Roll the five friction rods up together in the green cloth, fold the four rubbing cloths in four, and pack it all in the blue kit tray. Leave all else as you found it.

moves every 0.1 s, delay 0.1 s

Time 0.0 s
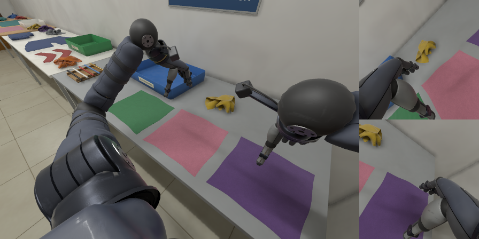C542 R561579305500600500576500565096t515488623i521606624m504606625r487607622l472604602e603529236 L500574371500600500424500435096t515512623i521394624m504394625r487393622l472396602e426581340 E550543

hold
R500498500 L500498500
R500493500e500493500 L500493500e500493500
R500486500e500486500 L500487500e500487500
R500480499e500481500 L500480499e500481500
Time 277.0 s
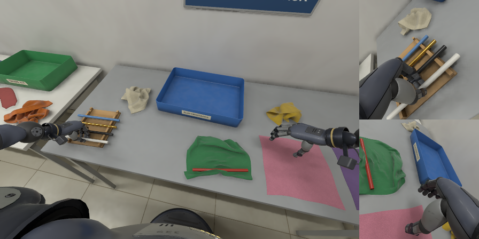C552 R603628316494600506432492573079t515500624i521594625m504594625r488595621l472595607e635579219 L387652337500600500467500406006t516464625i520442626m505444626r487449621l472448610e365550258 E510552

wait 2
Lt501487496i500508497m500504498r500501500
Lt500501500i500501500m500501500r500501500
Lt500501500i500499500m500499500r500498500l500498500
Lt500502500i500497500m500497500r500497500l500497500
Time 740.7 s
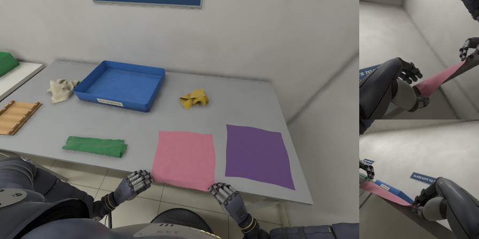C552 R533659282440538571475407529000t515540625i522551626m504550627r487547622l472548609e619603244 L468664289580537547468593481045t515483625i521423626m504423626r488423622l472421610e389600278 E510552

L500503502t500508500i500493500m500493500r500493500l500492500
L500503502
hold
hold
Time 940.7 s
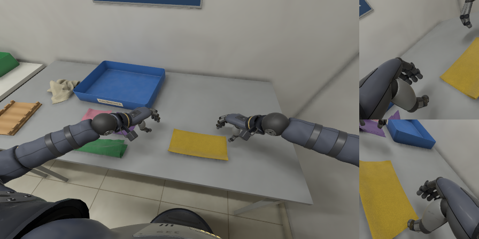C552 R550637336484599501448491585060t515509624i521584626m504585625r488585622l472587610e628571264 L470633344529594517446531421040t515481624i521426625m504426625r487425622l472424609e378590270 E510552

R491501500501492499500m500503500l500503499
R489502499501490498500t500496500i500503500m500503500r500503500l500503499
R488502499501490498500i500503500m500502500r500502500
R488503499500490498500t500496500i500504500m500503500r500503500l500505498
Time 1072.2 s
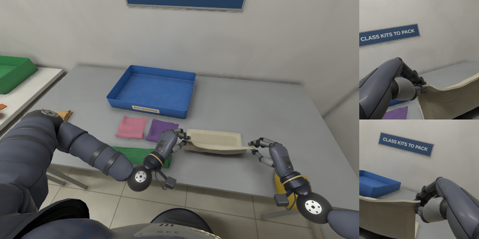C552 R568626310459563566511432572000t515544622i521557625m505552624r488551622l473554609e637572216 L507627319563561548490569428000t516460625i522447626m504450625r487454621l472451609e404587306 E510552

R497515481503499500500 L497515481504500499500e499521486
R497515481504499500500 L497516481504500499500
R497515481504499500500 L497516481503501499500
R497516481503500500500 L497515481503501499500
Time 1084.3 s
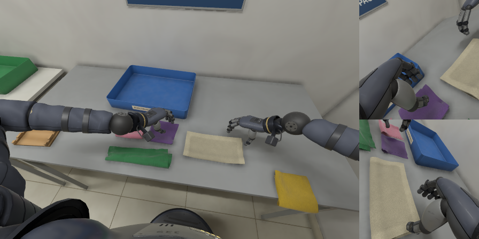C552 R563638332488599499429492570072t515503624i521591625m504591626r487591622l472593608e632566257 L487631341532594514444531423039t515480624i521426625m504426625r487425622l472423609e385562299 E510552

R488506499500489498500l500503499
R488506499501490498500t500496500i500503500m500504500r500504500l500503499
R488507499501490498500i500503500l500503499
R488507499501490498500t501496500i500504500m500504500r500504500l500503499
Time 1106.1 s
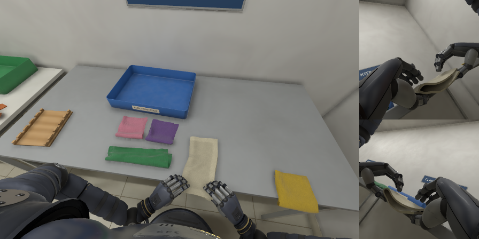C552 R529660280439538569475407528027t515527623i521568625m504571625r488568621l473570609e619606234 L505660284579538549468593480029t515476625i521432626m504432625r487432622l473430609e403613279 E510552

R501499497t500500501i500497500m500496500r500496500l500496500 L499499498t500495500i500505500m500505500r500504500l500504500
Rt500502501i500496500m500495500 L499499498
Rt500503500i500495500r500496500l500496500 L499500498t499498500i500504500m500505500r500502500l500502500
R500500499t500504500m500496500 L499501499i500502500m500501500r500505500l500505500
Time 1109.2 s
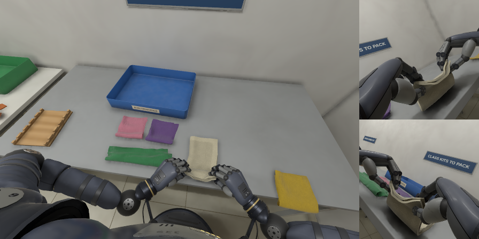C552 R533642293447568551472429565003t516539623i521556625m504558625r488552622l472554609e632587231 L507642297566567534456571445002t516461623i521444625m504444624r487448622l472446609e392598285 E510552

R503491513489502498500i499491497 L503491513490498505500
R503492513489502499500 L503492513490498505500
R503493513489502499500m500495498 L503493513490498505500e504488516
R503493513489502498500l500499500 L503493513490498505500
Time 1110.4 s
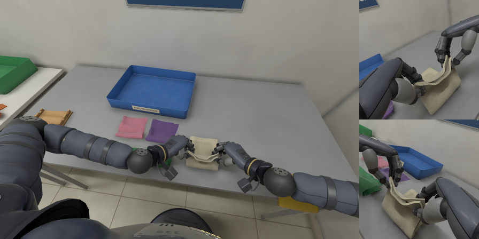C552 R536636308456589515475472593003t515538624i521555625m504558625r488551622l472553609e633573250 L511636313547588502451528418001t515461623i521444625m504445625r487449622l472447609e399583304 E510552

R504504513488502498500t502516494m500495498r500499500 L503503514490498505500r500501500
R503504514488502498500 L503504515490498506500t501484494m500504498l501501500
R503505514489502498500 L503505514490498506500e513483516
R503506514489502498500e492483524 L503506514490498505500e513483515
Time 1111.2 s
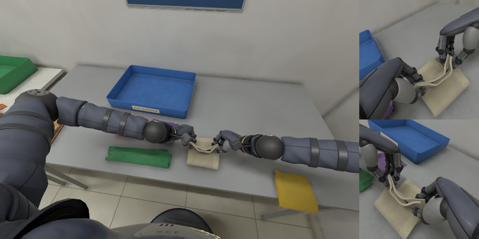C552 R539641320461591487480505598003t515537624i522555625m504557625r488551622l472553609e626559270 L514641324534591477454495411001t515461624i522445625m504445625r487450622l473448609e410570316 E510552

R504510516488502498500 L503510516490498506500
R505512516489502498500e482488524 L503512517490498505500
R505513516490502498500e484497519 L503514517491498505500
R504513516490502498500e486501516 L503513517491498505500
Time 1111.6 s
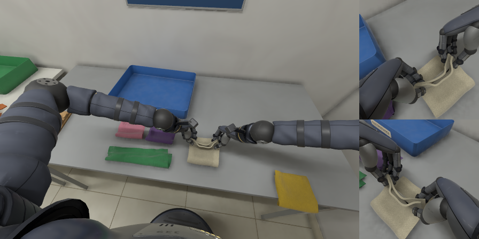C552 R540645326463589473483522596003t515537624i522555625m504557625r488551622l472553609e619554280 L515645331529589464458478412001t515461624i522445625m504445625r487450622l473448609e418566320 E510552

R504512516490502498500e487505514 L503513517492498505500
R505512515491502498500e488507512 L503511517492499504500
R504508512493501499500e491508508 L502508513494499503500r500501500
R502505508496500499500e494506505 L501505509497499502500
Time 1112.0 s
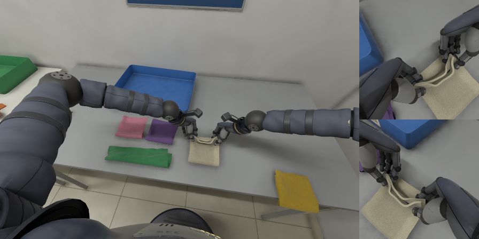C552 R542650333464585462487535593003t515537624i522555625m504557625r488551622l472553609e614556285 L517649338525585454461465415001t515461624i522445625m504445625r487450622l473448609e425564323 E510552

R501503503e497502503 L499504504i499510497
hold
Lt502483494m501505499
L499500499l500501500
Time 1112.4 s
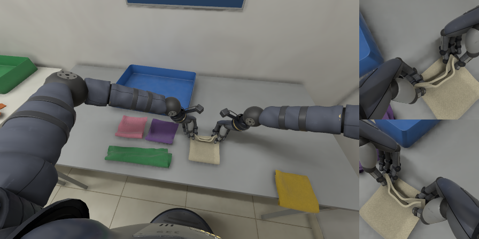C552 R542650335464585460487537592003t515537624i522555625m504557625r488551622l472553609e613556286 L517649340524585453462463415001t515462624i522446626m504445625r487451622l473448609e426565323 E510552

Lm500505498
R501501499 Lt502482493i498510496m500505498r500501500l500501500
R502502500 L498502501l500501500
R503502502 L498503502
R503502502 L497503503
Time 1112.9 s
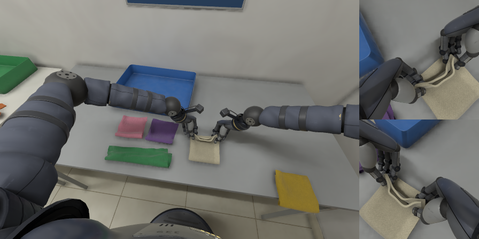C552 R542650335464585460487537592003t515538624i522555625m504557625r488551622l472553609e613556286 L517649340524585453462463415001t514462624i521446626m504446625r487452622l473450609e426565323 E510552

R503502502 L497503503
hold
R503501499
hold
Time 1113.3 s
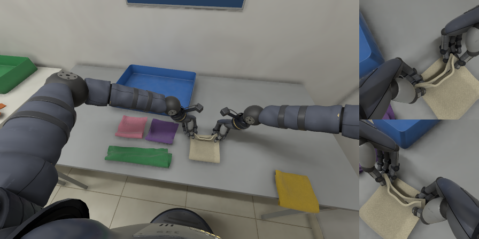C552 R543650336464585460487537592003t516538624i522555625m504557625r488551622l472553609e613557286 L517650341524585453462463415001t515462624i521446626m504446625r487452622l473450609e426565323 E510552

hold
R502501499504501500500e506504494 L497502500504500500500
R502501500509502501500t501511496i499494498m501497499r500503500l500502500e510507490 L497502501508499498500t502487495i499507497m500503498r500497500l499498500
R501501500511502501500t500501499i499501499m500502500r500508500l499507500 L498501501510499497500t501498499i500498499m500496500r500490500l499491501
R501500500511502501500t499496501i499505500m500503501r500510500l500508500 L498501500510499497500t501502500i500497500r500489500l500492500
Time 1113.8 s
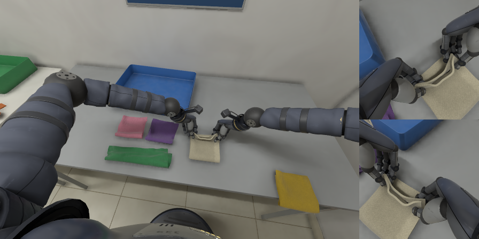C552 R543650337463587468488529595004t516538624i522556626m504557625r488552622l472554609e615558284 L517650342527587459462471412001t515461624i521445626m504445625r487450622l472449609e424566322 E510552

R501501500511502501500t499490501i499510500m500508500r500508499l500510500 L498501501510499496500t500511500i500490500m500489500r500489500l501489500
R500501500511501501500t499493501i500506500m500504500r500505500l501506500 L499502501511499496500t500507500i499495500m500496500r500495500l500494499
R500501500511501501500t500493500i500506500m500505500r500506500l501507500 L499502500511498496500t500509500i499493499m500494500r500493500l500491500
R501502500511502501500t500497500i500502500 L499502500510498496500t500503500i500497500m500498500
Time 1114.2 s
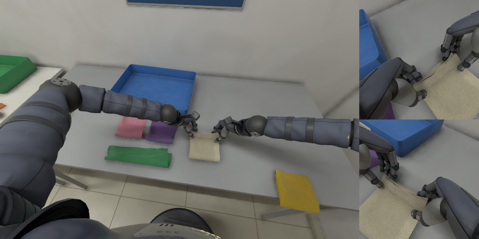C552 R543650338461591484490513599019t515530625i521564625m504564625r488562621l472565609e620564278 L517650343532591474463487408017t515469624i521437626m504437625r487438622l472437609e419572319 E510552

R503502500512502501500i500502500m500503500r500504500l500504500 L498503501510499496500t500503500i500497500m500497500r500495500l500495500
R503502501512501501500t500498500i500501500m500502500r500503500 L498502501511499495500t500502500i500498500m500497500l500497500
R503502502511501501500t500499500 L498502503510498495500m500498500
R502501504510501501500l500501500 L499502505509499496500
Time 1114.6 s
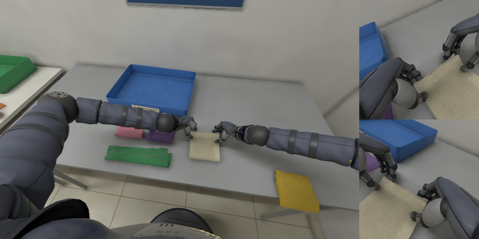C552 R544651339460592500492496600025t515527625i521567625m504567625r488568622l472569609e623575269 L516651344538592489465504407025t515473624i521433625m504433625r487433622l472431609e414580315 E510552

R502501506507501501500 L500501506507500498500e498508495
R501501507504501501500 L501500507504500499500r500499500e500503498
R500500507503500500500 L501501507503500499500e501502499
R501500507503500500500 L501501507502500499500
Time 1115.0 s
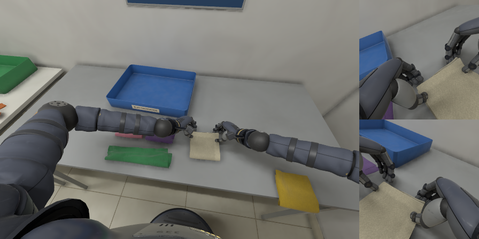C552 R545652342459591509494487599026t515526625i521567625m504567625r487568622l472570609e623579267 L517652347541591497465513407026t515474624i521433625m504433625r487432622l472430609e414583313 E510552

R501500508 L501500508502500499500
R501500507502500500500 L501499507502500499500
Rt500500499
L500500501
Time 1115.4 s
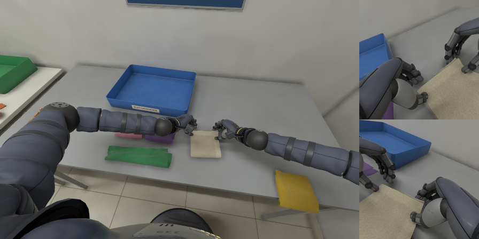C552 R545652345459590512493483598026t515526625i521567625m504567625r487568622l472570609e623580267 L517652350542591500465516408026t515474624i521433625m504433625r487431622l472430609e414584313 E510552

L500500500
R500500500t500499500
R501499501 L500499501
R502494503 L499493503500499499500
R504488504501500500500t500499501i500502500m500502500r500501500l500501500 L498487505501499499500t500501500i500499500m500499500l500499500
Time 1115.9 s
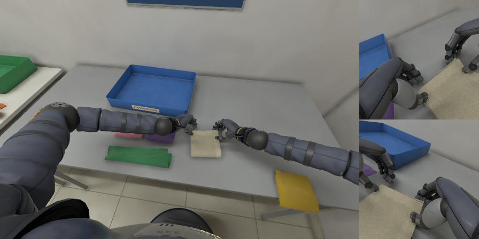C552 R545651346459590513493483598027t515525624i521567625m504567625r487568622l472570609e623580267 L517651351543590500466516407026t515474624i521433625m504433625r487431622l472430609e414583313 E510552

R507481502502499499500 L495482505501500501500
R511478498504497497500t500498500i500503500m500503500r500502500l500503500 L493480502501501503500t500502500i500498500m500498500r500499500l500498500
R513477494505496495500r500502500 L493481499501501504500e495480505
R515479491504495494500t500498500i500502500m500502500r500503500l500503500 L492483498501501505500r500498500e496480505
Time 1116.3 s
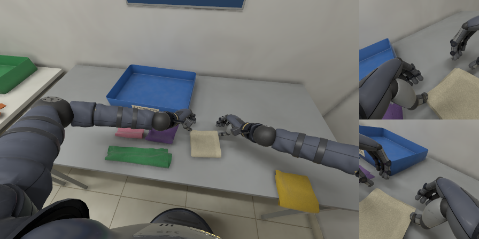C552 R550642345462591516489478597031t515524624i521570625m504570625r487570622l472572609e627574264 L514643352540592502465517408030t515476624i521431625m504431625r487431622l472428609e411577314 E510552

R516481488504495495500r500502500 L492485496501501505500t500501500m500499500l500499500e496484503
R517483485504496495500t500498500i500502500m500502500r500502500l500502500 L492488494501501505500t500501500i500499500m500499500l500499500e496486502
R517486482504496495500 L492490492501501505500r500499500
R517488481504496496500t500498500i500502500m500502500r500502500l500502500 L491492491501501505500t500501500i500499500m500499500l500499500
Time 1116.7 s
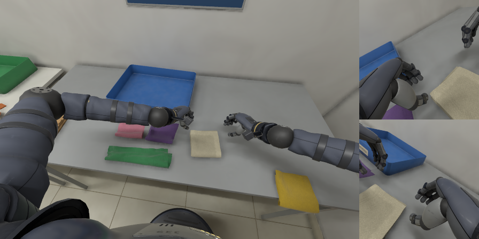C552 R557635339468593520481474595035t515522624i521572625m504572625r487573622l472575609e633566256 L510638350533594503463516409032t515476624i521430625m504430625r487429622l472427609e409570315 E510552

R517491479503497496500i500501500r500501500l500501500 L492494489501501504500
R516493478503497496500t500498500i500501500m500501500r500501500l500501500 L493495488501501504500t500502500i500499500m500499500r500499500l500499500
R515495478503497497500 L492497487501501504500
R515496478503498497500i500501500m500501500r500501500l500501500 L492499487501500503500
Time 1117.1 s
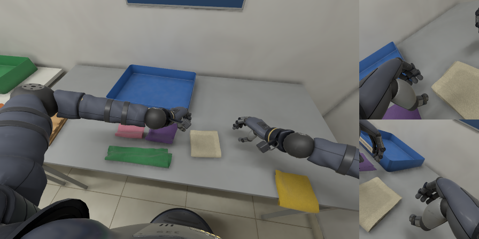C552 R565631330472593523475470592039t515520624i521574626m504574625r487574622l472576609e637563244 L507636345527596504460515409034t514478624i521429625m504429625r487428622l472426609e407568315 E510552

R511497483502498498500 L494499490500500502500
R507498489 L496500493
R503500495500499499500 L498500497500500501500
hold
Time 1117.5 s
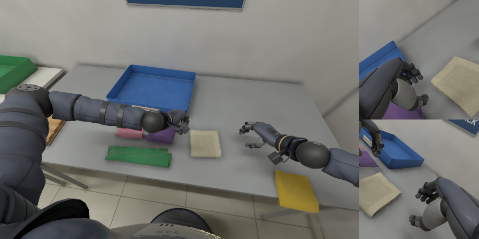C552 R568630325474593524472469591040t514519624i521574626m504574626r487575622l472577609e639561238 L505635342525597504460514409035t514478624i521429625m504429625r487428622l472426609e405568314 E510552

hold
hold
hold
L500500500
R504499498 L504501499i500499500m500499500l500499500
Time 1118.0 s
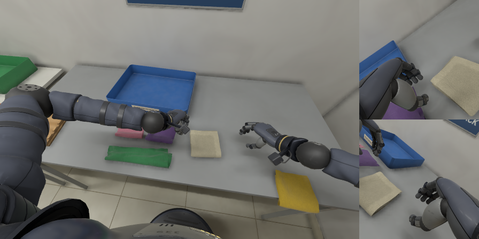C552 R568631325475594524472469591040t514519624i521574626m504575626r487575622l472577609e638561238 L505635342525597504460514409035t514478624i521429625m504429625r487428622l472426609e405568314 E510552

R510498494501501500500 L510503497500499502500
R517498489503502500500t501499500i500501500m500501500r500501500l500501500 L517504496500498504500t501501500i500499500r500499500l500498500e524502512
R523498485503503499500 L523506494499497505500e532504514
R526498482503503499500t500498500i500501500r500501500l500502500 L525508493499496506500t500501500i500499500m500499500r500498500e536507513
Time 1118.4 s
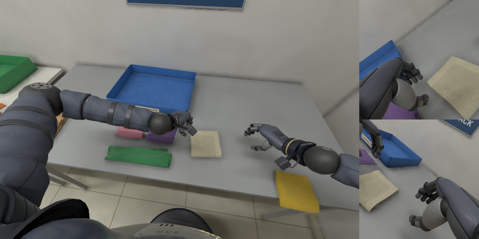C552 R575630321476593528474466591041t515519624i521575626m504575626r487575622l472577609e640560229 L511637340520598504462512408036t515479624i521428625m504428626r487427622l472425609e414570318 E510552

R526498481504502499500i500501500r500501500 L524509493499496506500e537507511
R524500481504502499500i500501500m500501500r500501500 L522509495499497506500t500501500i500499500m500498500l500499500e535506509
R522500481503502499500r500501500 L519510495499497505500e532505507
R522500481503503499500t500499500i500501500m500502500r500502500l500501500 L517510496500497505500t500501500i500499500r500499500e530507504
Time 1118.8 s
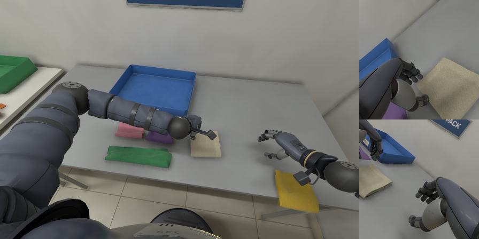C552 R586629313478592534477462589043t515518624i521576626m504576626r487576622l472579609e639555216 L521641338511599503466507406038t515480624i521426625m504426626r487426622l472424609e429572322 E510552

R522500481504503498500i500501500 L516511496500497505500e528509502
R520501480504503498500t500498500i500502500r500502500l500502500 L515511496499497504500e525508501
R520502479505504499500m500501500 L514513497499498503500
R520503477505504499500t500498500i500502500m500501500r500501500l500502500 L513515497499498503500
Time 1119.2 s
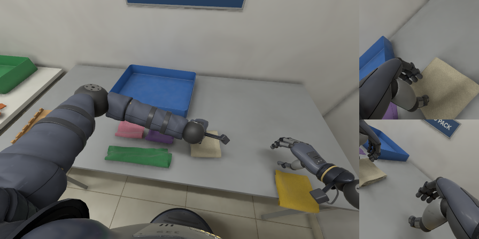C552 R596630305483590541481456588047t515516624i521578626m504578626r487579622l472580609e638551205 L527647336505600502470504405039t515480624i521426625m504426626r487425622l472424609e440576323 E510552

R519504476505504498500r500501500 L512516497499498503500
R517505477505504498500m500501500 L510515497500499502500
R513504482504503499500t500499500 L507512498500499502500
R508503488502502499500 L504508499
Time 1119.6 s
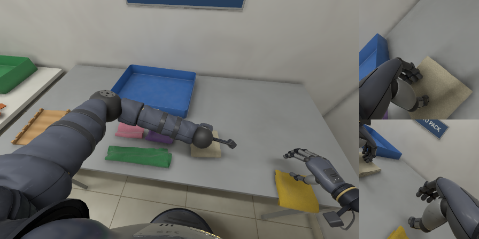C552 R603631296487587548485451586049t515515624i521579626m504579626r487579622l472582609e635549197 L531653335501600502472502404039t515480624i521426625m504426626r487425622l472424609e447580322 E510552

hold
L500502500t500501500
R500500501
Lm501500500
Lt501501501
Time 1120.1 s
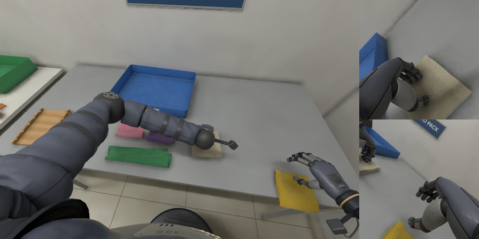C552 R604632294488587548485450586049t515514624i521579626m504579626r487579622l472582609e635548196 L532654335501600502472502404039t514481624i521426625m504426625r487425622l472424609e448581322 E510552

R500500500 L500502500
L500503500
Lm500499500
L500502498
L498502495
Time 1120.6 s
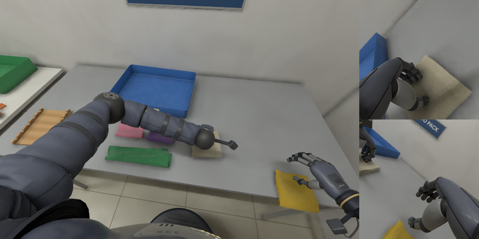C552 R604632294488587548485450586049t515514624i521579626m504579626r487579622l472582609e635548196 L532654335501600502472502404039t515480625i521426625m504426625r487425622l472424609e448581322 E510552

L496503492499501500500i501499501
L495503489
L494503488500501500500
L493503487500502500500t501503500r501500499
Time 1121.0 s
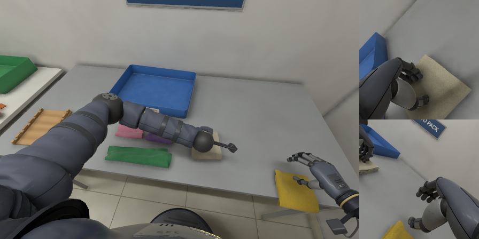C552 R604632294488587548485450586049t515514624i521579626m504579626r487579622l472582609e635548196 L530654331501600502471502404039t515479625i522425626m504425625r487425622l472424609e447582321 E510552

L492503486i500500499
L492503485499501501500t500504499r500501500
L492503485499502501500
L492503484i499501500m499501501
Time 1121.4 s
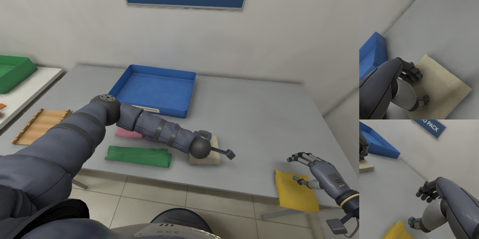C552 R604632294488587548485450586049t515514624i521579626m504579626r487579622l472582609e635548196 L528654326500600502469502405040t516480624i522425625m504425625r488425621l472424609e444583321 E510552

L492503484500502500500t499501500i499500500m499500500r500503500l500503500
L492503484t500494500i500503500m500501500r500504500l500504500
L492503483499502500500t500488499i500506499m500503499
L492503483t501487498i500508499m500504499r500503500l501502500
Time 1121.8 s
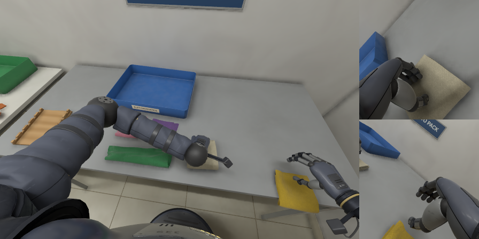C552 R604632294488587548485450586049t515514624i521579626m504579626r487579622l472582609e635548196 L525654319501600502466502406032t516474623i521427625m504426625r488429622l472427609e442585320 E510552

L491503483499502500500t500493499r500503500l501503500
L491503483t500499500i500503500m500503500r500504500l500504500
L491503483500502501500t499503501i500501500
L492503483t499504501r500503500l500502500
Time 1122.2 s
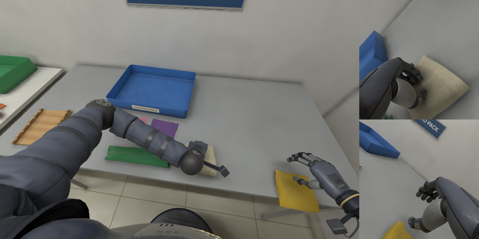C552 R604632294488587548485450586049t515514624i521579626m504579626r487579622l472582609e635548196 L522654312501600502464502407024t516469622i521431625m504428625r488432622l472431609e440587319 E510552

L492503483499502500500t499504501i500500501l500502500
L493503484t499504501r500502500
L492503484499502500500t499504501i500499500
L492503485
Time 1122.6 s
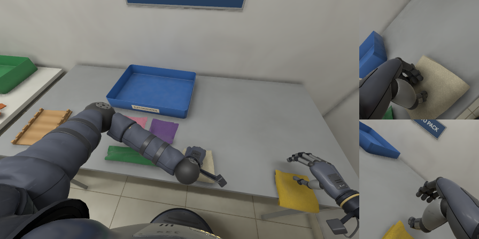C552 R604632294488587548485450586049t515514624i521579626m504579626r487579622l472582609e635548196 L519654306501600502462502408027t516471623i521431625m504429625r488434622l472433609e439588318 E510552

L493503486499501501500r500501500
L493503487499501501500
L493503487
L494503488499501500500t500503501
